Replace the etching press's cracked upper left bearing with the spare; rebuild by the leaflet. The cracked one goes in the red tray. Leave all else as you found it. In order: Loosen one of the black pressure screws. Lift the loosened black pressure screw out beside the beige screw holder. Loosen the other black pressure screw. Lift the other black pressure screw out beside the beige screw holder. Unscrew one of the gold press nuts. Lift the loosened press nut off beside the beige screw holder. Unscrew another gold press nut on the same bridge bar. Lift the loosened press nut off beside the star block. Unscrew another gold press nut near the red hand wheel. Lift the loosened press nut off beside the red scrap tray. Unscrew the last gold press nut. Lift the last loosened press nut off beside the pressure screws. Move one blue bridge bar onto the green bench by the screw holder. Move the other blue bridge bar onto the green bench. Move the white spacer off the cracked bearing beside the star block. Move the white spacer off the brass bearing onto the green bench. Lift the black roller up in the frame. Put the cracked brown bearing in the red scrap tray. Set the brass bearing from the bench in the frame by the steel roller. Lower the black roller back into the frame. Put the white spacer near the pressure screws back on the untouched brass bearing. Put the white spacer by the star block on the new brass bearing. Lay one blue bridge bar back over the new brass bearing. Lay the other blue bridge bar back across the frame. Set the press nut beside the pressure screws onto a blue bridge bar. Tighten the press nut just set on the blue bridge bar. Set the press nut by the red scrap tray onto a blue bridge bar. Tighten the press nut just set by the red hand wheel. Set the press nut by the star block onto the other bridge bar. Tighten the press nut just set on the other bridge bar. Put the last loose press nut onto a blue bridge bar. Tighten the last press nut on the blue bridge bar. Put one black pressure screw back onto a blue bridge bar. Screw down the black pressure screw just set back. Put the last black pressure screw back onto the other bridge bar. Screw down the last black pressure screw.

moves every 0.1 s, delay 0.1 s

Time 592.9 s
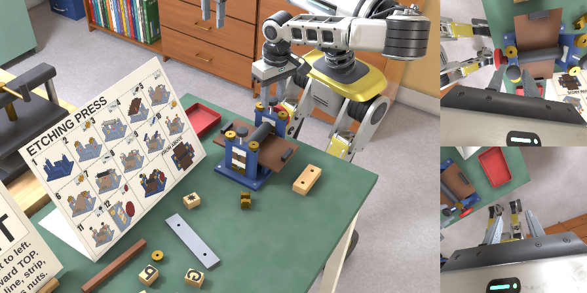C543 R495662552500600500434500575048e475616622 L534693502500600499403500475037e590621461

L500500500500559500500e500509496
L500500500500560500500
L500500500500560500500
L500500500500559500500e500509497
L500500500500559500500
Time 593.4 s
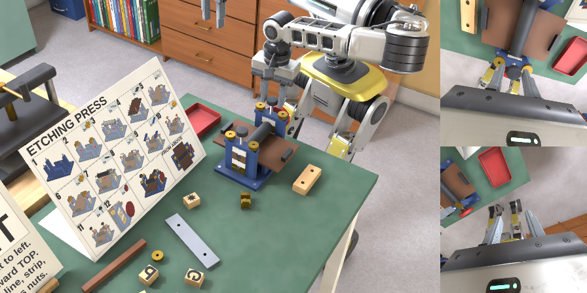C543 R495663552500600500434500575048e475616622 L534693502500600500427500568037e590627459

L500500501500560500500
L500500500500552500463e499507498
L500500500500510500500
L500500500500465500500
L500500500500444499500e499490504
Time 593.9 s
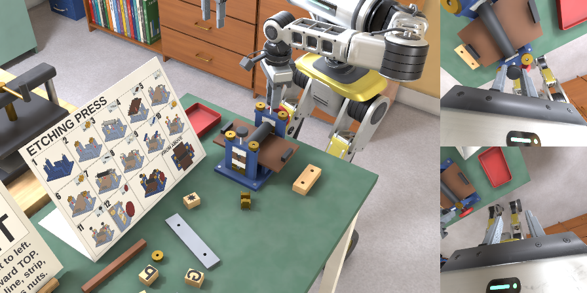C543 R495662552500600500434500575048e475616622 L534693503499600500459500591028e590629458

L500500500500440499500
L500500499500440500500
L500500499500441500500e500489504
L500500499500441500500
L500500499500440500500
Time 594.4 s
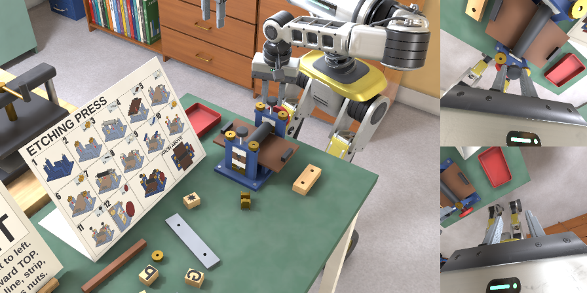C543 R495662553500600500434500575048e475616622 L534693503500600500400500503028e590623460

L500500499500440499500e500488506
L500500499500440499500
L500500500500440500500
L500500500500440499500e499487506
L500500500500441499500
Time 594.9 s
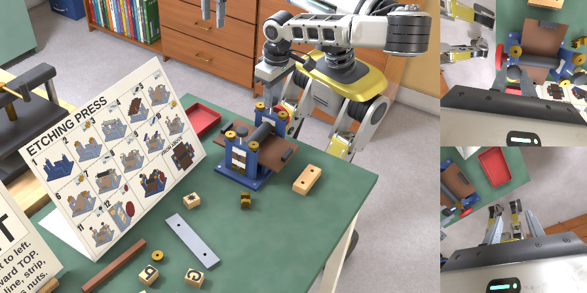C543 R495662552500600500434500575048e475616622 L533693503500600500454500411028e590617463

L500500500500441500500
L501500500500440500500e500486509
L500500500500440500500
L500500500501440500500
L500500500501441500500e500484511
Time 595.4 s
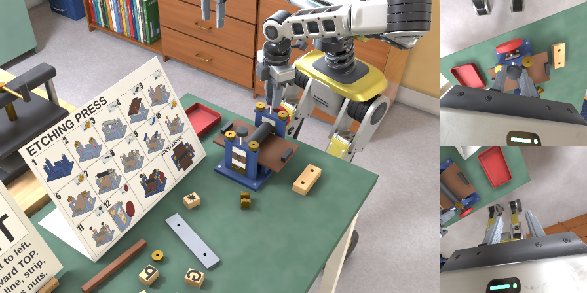C543 R495662552500600500434500575048e475616622 L533693503500600500560500420028e590610467

L500500500500441500500
L500500500500440500500
L500500500500440500500
L500500500500441500500
L500500500500441500500e498481520
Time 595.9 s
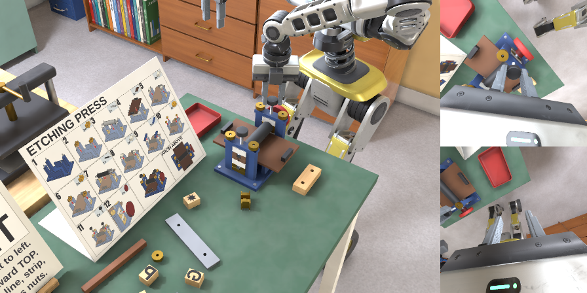C543 R495662552500600500434500575048e475616622 L534693503500600500598500519028e589601475

L500500500500444500500
L500500500500465500500
L500500500500488500500
hold
hold
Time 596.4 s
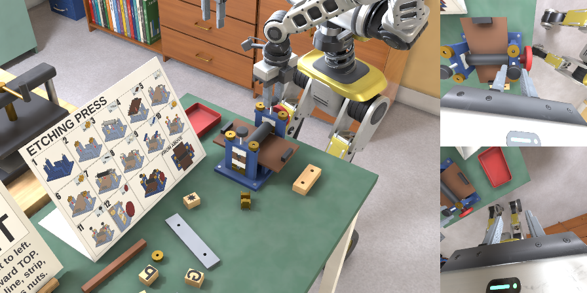C543 R495662552500600500434500575048e475616622 L534693503500600500575500566028e588596481

L500500500500525500510
L500500500500550500509
L500500500500559500500
L500500500500559501500
L499500500500560501500
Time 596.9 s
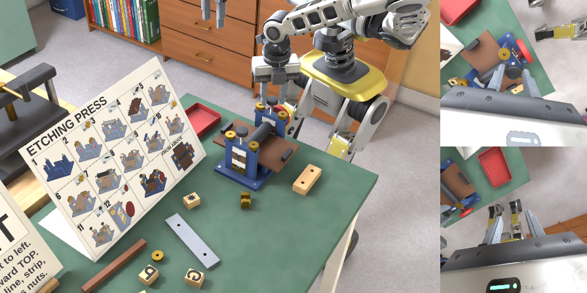C543 R495662552500600500434500575048e475616622 L534693503500600500598500481037e589603473

L500500500500560500500
L500500500500559500500e500515489
L500501500500559500500
L500500500500559500500
L500500500500559500500
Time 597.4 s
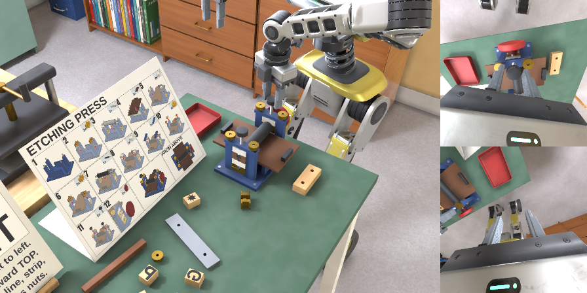C543 R495662552500600500434500575048e475616622 L534693503500600500536500407037e590612466

L500500500500560500500e500512493
L500501500500560500500
L500500500500559500500
L500500500500559500500e500511494
L500500500500560500500
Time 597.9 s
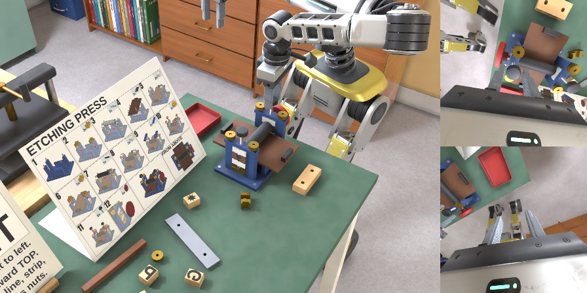C543 R495662552500600500434500575048e475616622 L534693503500600500432500427037e590619462

L500500500500560500500
L500500500500559500500e501510495
L500500500500559500500
L500500500500560500500e500509496
L500501500500560500500
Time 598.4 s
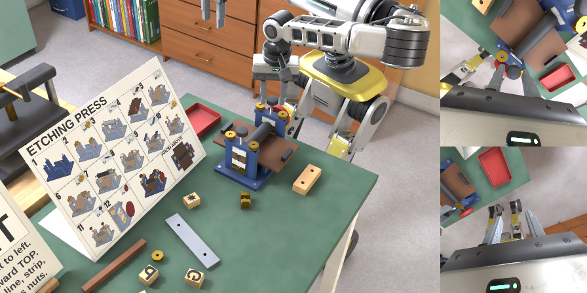C543 R495662552500600500434500575048e475616622 L534693502500600499405500530037e590625459

L500501500500559500500
L500500500500551500463e500507498
L500500500500510500500
L500500500500465499500
L500500500500444499500e500490503
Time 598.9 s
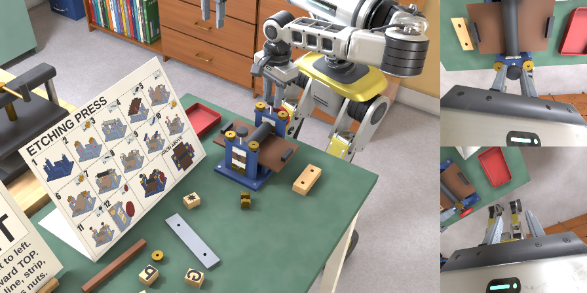C543 R495662552500600500434500575048e475616622 L533693503500600500423500564028e590627458

L500500500500441500500
L500500500500441500500
L500500500500440500500e500488505
L500500500500440500500
L500500500500440500500
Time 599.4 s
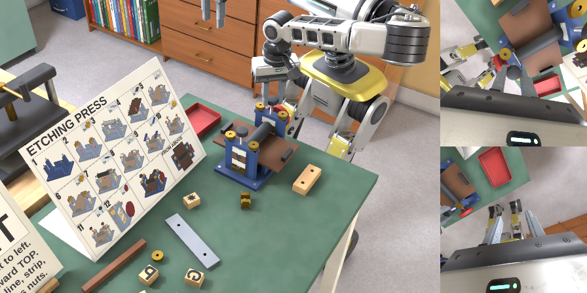C543 R495662552500600500434500575048e475616622 L534693503500600500414500449028e590621461

L500500500500441500500e500488506
L500500500500441500500
L500500500500440500500
L500500500500440500500e500486508
L500500500500440500500
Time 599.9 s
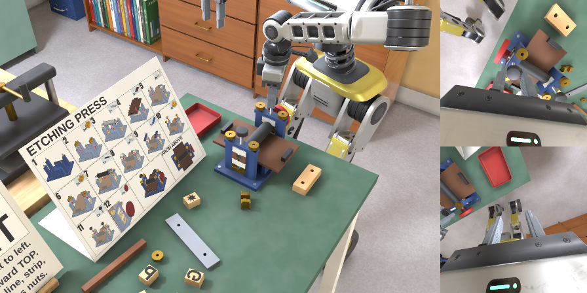C543 R495662552500600500434500575048e475616622 L534693503500600500497500400028e590614464

L500500500500441500500
L500500500500441500500e500485510
L500499500500440500500
L500499500500440500500
L500499500500441500500
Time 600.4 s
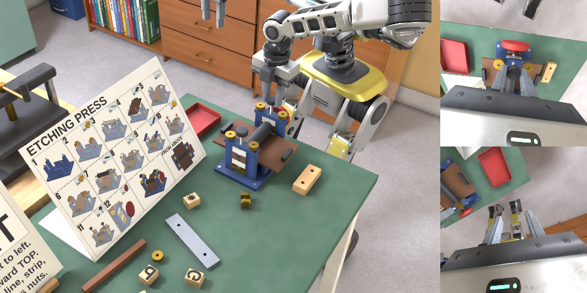C543 R495662552500600500434500575048e475616622 L534693503500600500589500454028e590607470

L500498500500441500500e499481516
L500498500500440500500
L500498500500440500500
L500499500500445500500
L500499499500466500500
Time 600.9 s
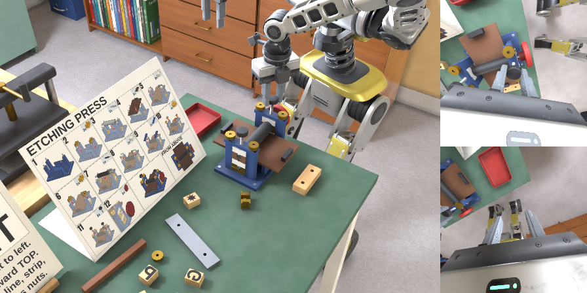C543 R495662552500600500434500575048e475616622 L533692503500600500582500558028e589597479

L500499500500488500500
L500500500500498500500
hold
L500499500
L500493500
L500486500500504500500
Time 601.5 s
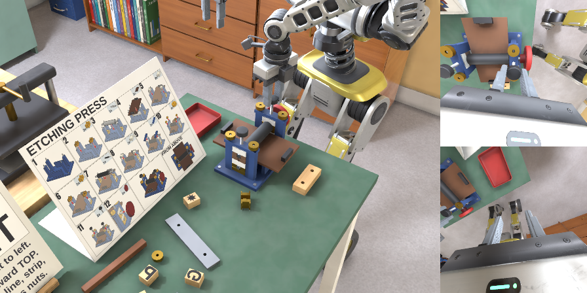C543 R495662552500600500434500575048e475616622 L534691503500600500575500566028e589596480

L501483499500523500500
L503485497500542500500
L505489494500552500500
L507493492500554500500
L509496489500554500500
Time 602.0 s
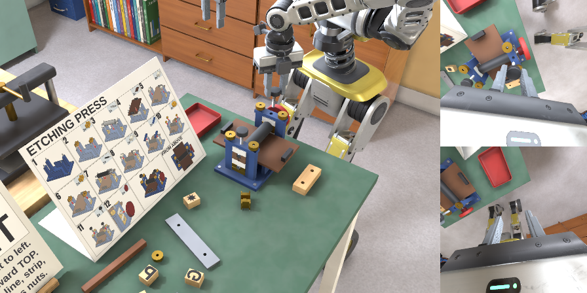C543 R495662552500600500434500575048e475616622 L535684501500600500600500509028e596601472

L511499487500554500500e515516482
L513503486500554500500e516516484
L514505484500553500500
L515508483500553500500
L516510482499554500500
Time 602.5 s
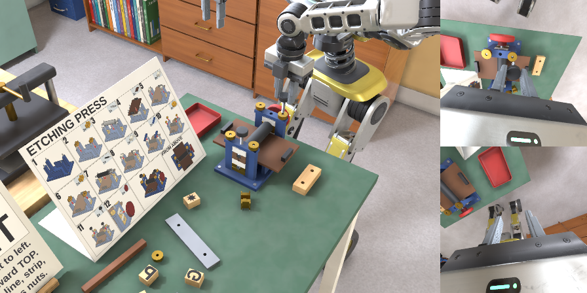C543 R495663552500600500434500575048e475616622 L542685493500600501561501420028e605612462

L516512481499554500500e520520487
L516514481500554500500e519519490
L516516482500554500500e521521490
L516517482500554500500e520521492
L515518482500554500500e519519494
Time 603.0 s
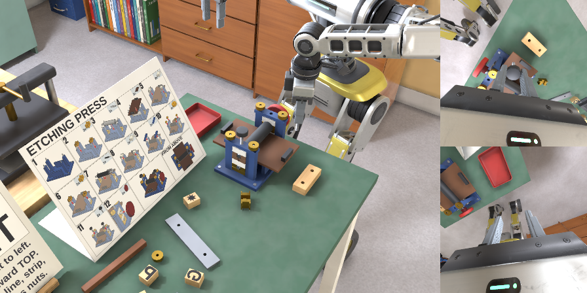C543 R495662552500600500434500575048e475616622 L550692483500600500464500407028e617623456

L514519484500554500500e517518495
L513519485499554500500e516517496
L512519486499554500500e515517497
L510520489500554500500e511514498
L508520491500554500500e507511499
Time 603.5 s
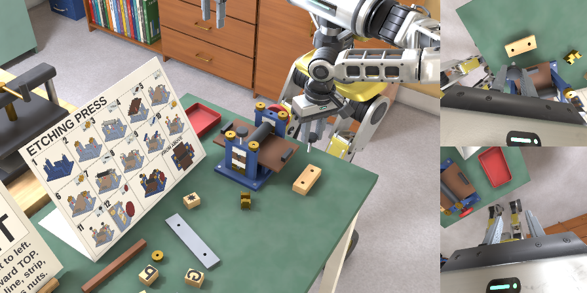C543 R495663552500600500434500575048e475616622 L558703474500600500402500481028e625632454

L505519493500554500500e505511498
L503518496500550500500e502510498
L501513498499531500500e499504499
L501507499499511500500
L500502500500502500500
